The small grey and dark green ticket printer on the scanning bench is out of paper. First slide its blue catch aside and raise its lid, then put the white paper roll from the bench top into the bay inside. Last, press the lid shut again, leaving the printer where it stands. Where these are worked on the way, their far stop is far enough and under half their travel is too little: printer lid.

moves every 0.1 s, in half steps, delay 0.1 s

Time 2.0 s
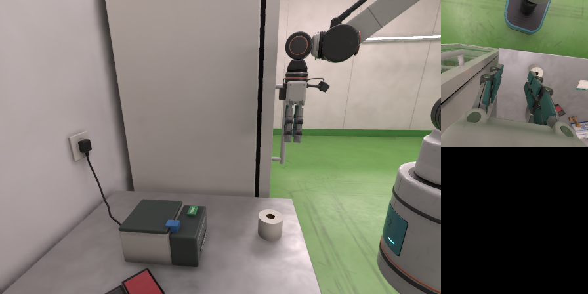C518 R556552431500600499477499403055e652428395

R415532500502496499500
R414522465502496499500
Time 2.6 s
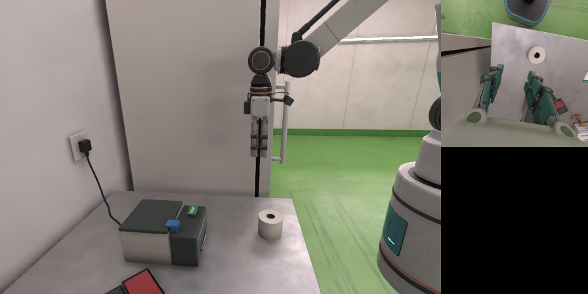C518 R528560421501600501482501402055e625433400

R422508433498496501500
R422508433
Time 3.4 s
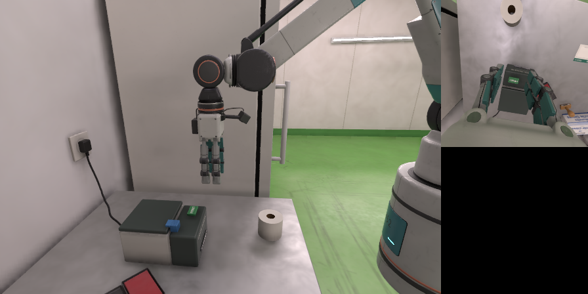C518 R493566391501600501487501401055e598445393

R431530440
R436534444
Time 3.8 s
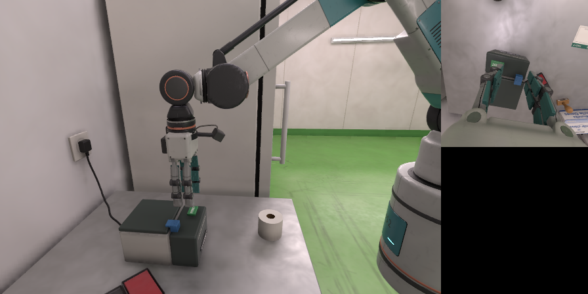C518 R478574377501600500488500401055e585457387

R485508488
R498500497
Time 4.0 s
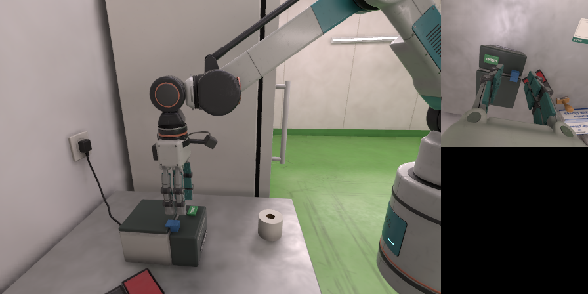C518 R475576375501600500487500401055e581460386

hold
hold
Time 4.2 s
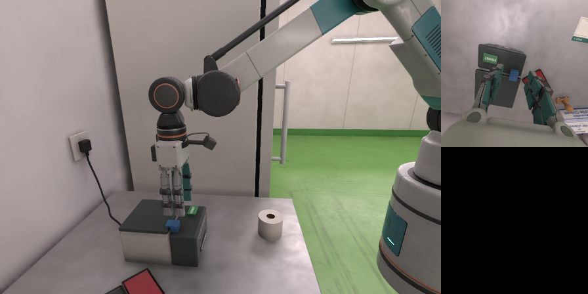C518 R474577375501600500487500401055e581461385

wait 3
R505494504
R505492504
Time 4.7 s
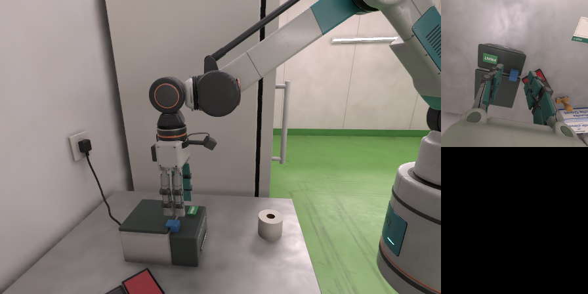C518 R474577375500600500487500401055e581461385

hold
hold
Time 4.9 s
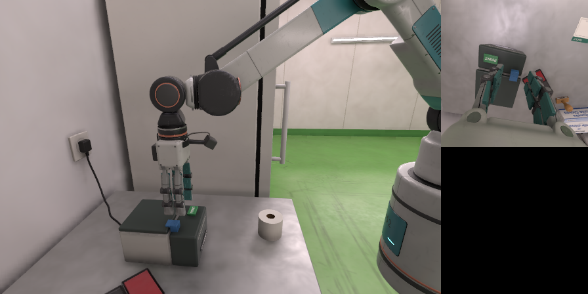C518 R475576375500600500487500401055e581460386

hold
R503508501500500500491
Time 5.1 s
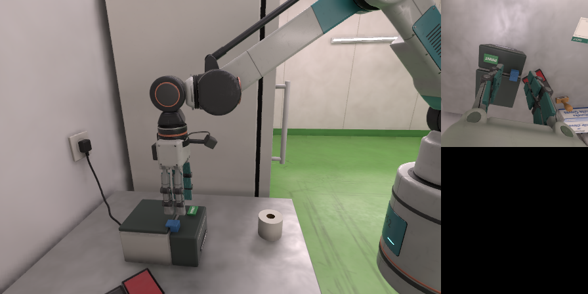C518 R475576375500600500487500401055e581460386

R503520498
R503534498
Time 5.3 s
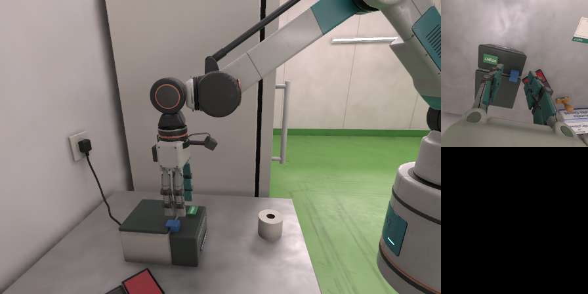C518 R475578375500600500487500401055e581461386

R503540498
R503538498
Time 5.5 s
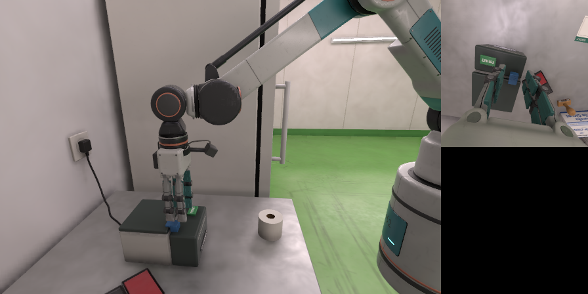C518 R475582374500600500487500401046e579463385

R503532501
R503526501
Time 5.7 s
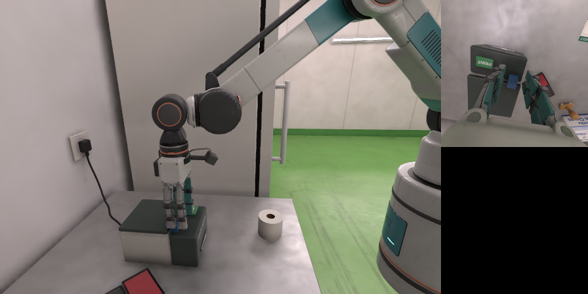C518 R475587374500600500487500401046e578465385

R503520501
R503510501
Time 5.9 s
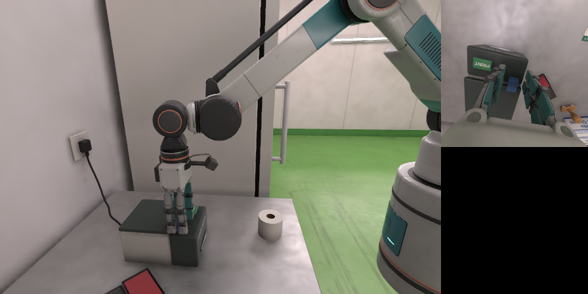C518 R475590374500600500487500401046e576466385

hold
hold
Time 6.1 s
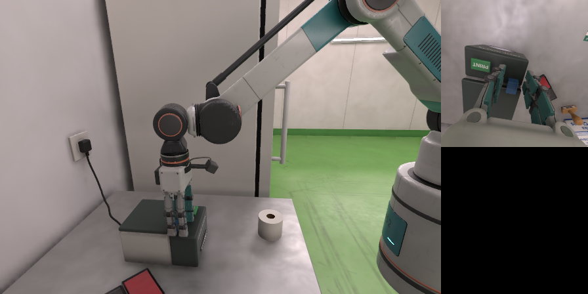C518 R475591374500600500487500401046e576467385

R504496502500498500468
hold
R501496502
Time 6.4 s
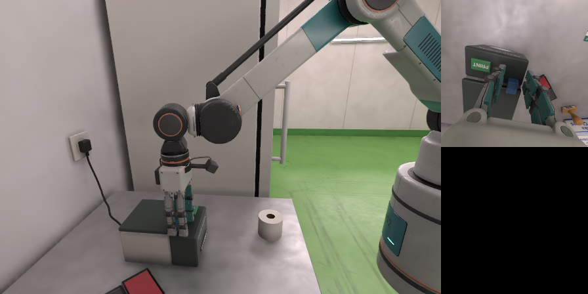C518 R475591374500600500488500401046e576467385

hold
hold
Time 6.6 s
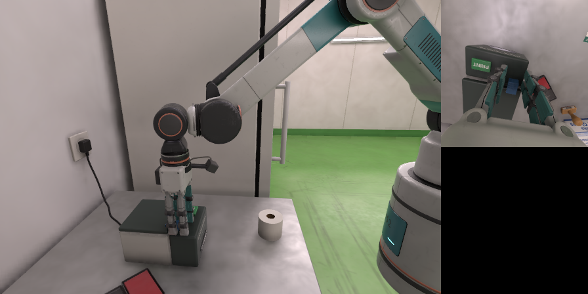C518 R475591374501600500488500401029e576467385

hold
R503498501
R507498500
R512500500
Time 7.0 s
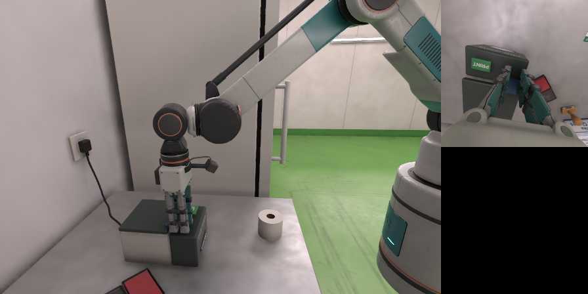C518 R475591374501600500488500401023e575467385

R516500499
R519500500
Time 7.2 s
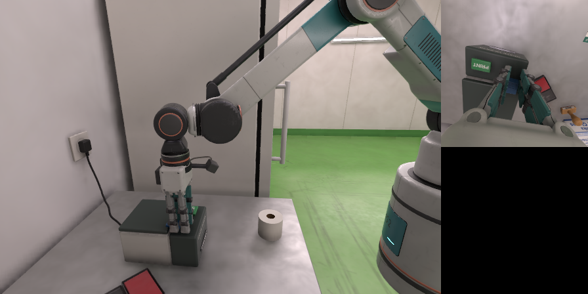C518 R476591374500600500488500401023e576467385

R519500500
R514500500
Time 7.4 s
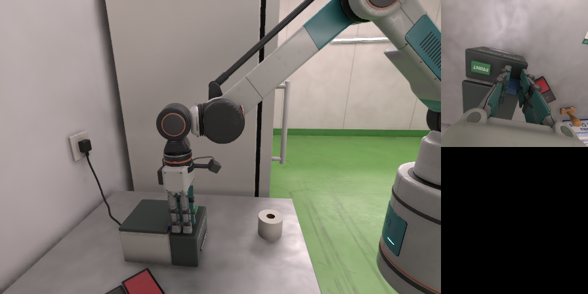C518 R477591374500600500488500401023e577466385

R510500501
R507500500500500500515
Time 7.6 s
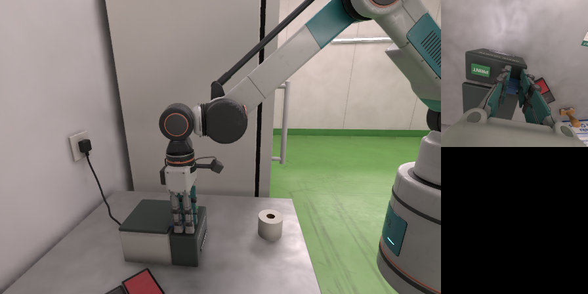C518 R478591374500600500488500401023e577465384

hold
hold
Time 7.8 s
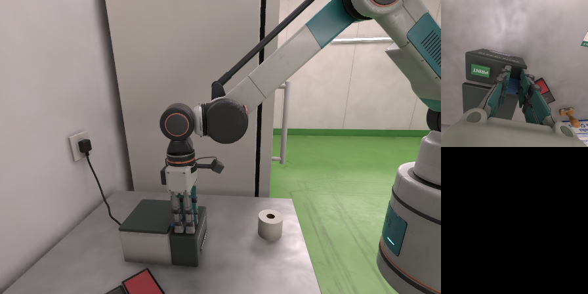C518 R478591374500600500488500401023e577465384

hold
hold
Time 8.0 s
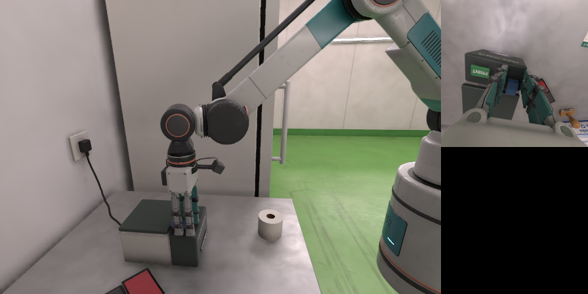C518 R479591373500600500488500401038e577465384

hold
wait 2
R490500504
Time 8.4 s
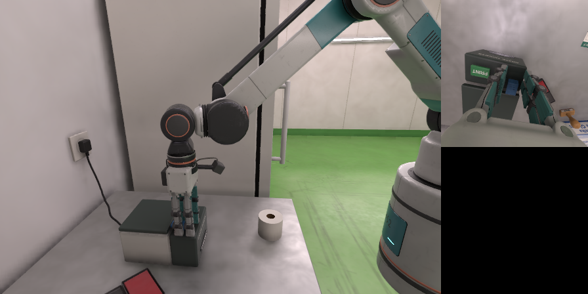C518 R479591373500600500488500401038e577465384

R480504506
R479502504
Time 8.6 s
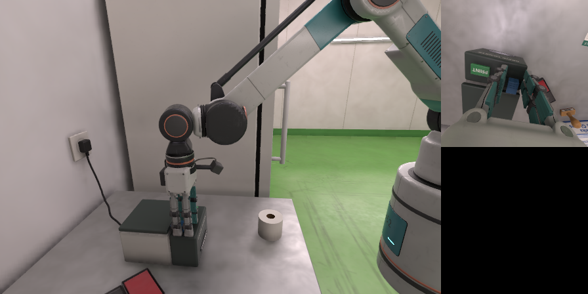C518 R477592374500600500488500401038e577466384

R483498503499502503500
R489496502
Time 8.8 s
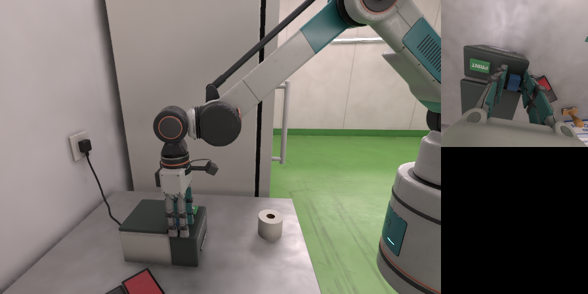C518 R475592374501600500488500401038e575468385

R494496502500500500500
R497494502
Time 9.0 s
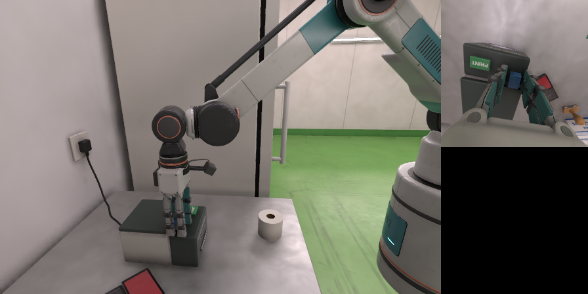C518 R474592374500600500488500401038e575468385

R497490502
R497482502
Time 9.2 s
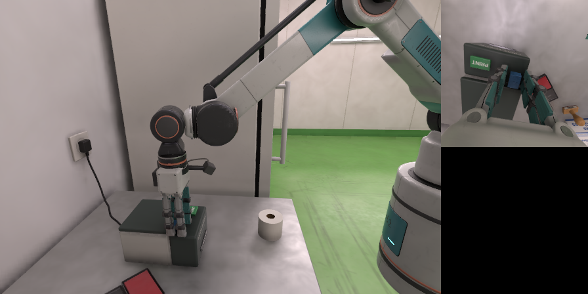C518 R474592374501600500488500401038e574469385

R495474503
R494466502
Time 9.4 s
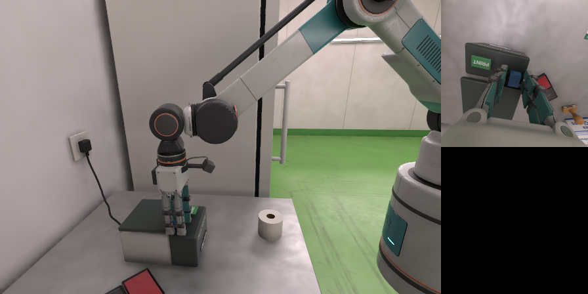C518 R473590374501600500488500401038e574468385

R492462503
R490460504
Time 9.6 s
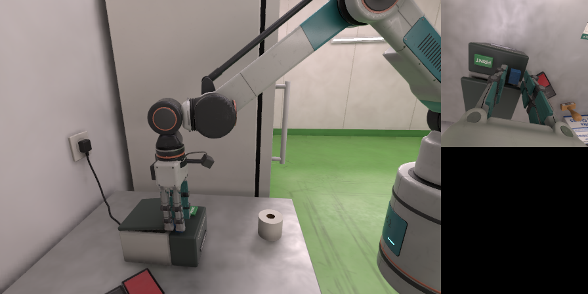C518 R473587374501600500487500401038e575467385

R488462503
R486466504
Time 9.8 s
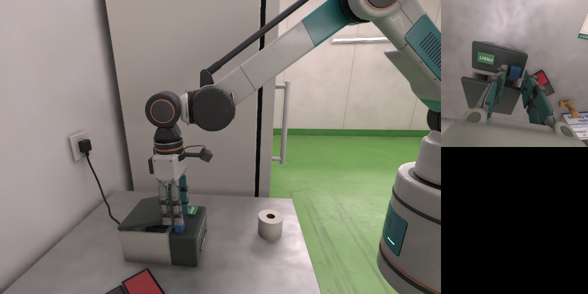C518 R472583374501600500487500401038e576466385

R488472503
R499480503
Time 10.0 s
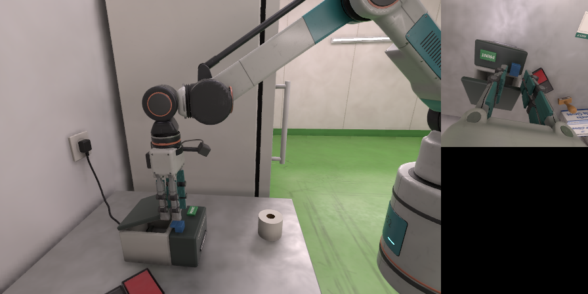C518 R471580374502600500487500401038e577465385

R510486501
R512490500
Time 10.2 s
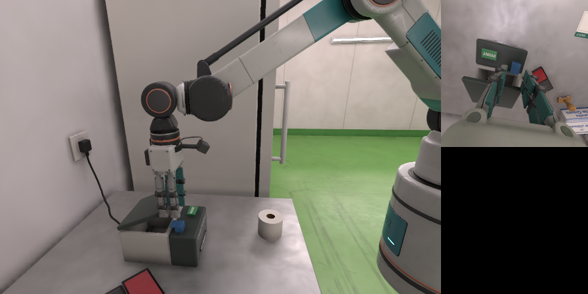C518 R471579375501600500487500401038e577465385

hold
hold
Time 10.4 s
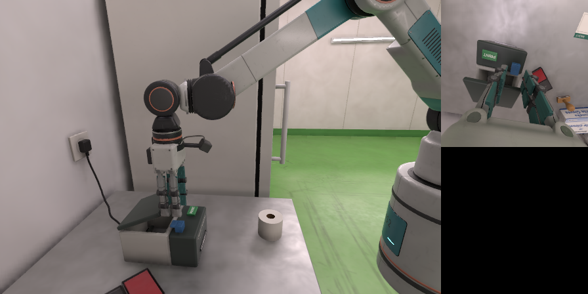C518 R472578374500600500488500401038e579463385

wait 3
R504496500
hold
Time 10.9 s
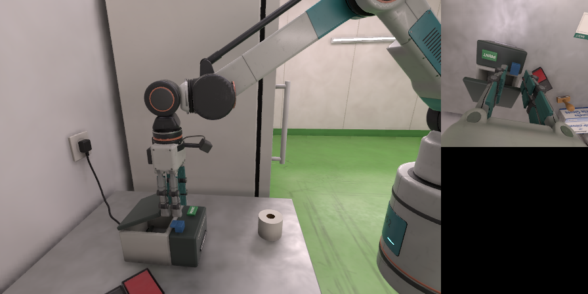C518 R472578374500600500488500401038e579463385

hold
hold
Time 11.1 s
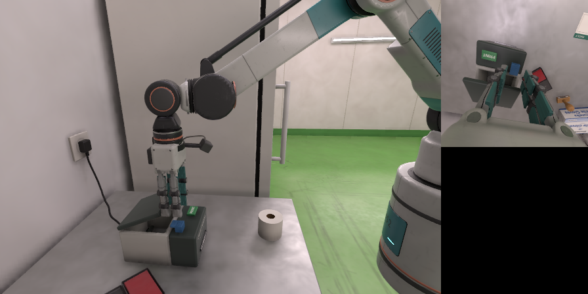C518 R472578374500600500488500401038e579463385

R504516502501500509500
R503534501502500515500
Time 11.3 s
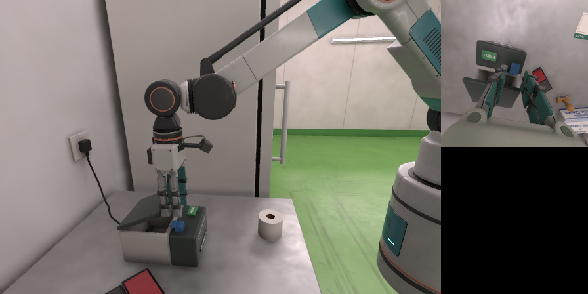C518 R472579374499600500488500401038e579463385

R500524500500500512500
R494502502500500507500
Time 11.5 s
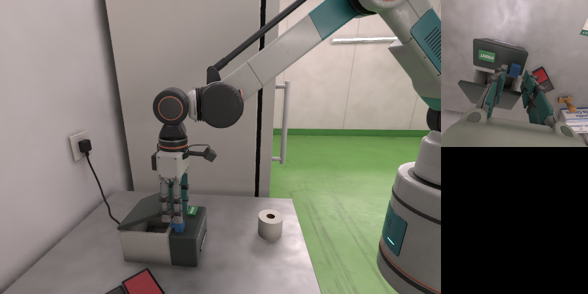C518 R472583374493600501488500401038e579463385

R489480505502500506500
R484466505501500509500
